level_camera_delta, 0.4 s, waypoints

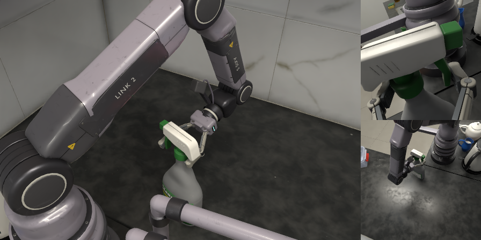R -11 532 479, -66 30 -69, -72 0 69, 65. Camera 1582, 0 68 74, 100 0 0

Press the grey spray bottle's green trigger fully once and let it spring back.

R508498510501500500516
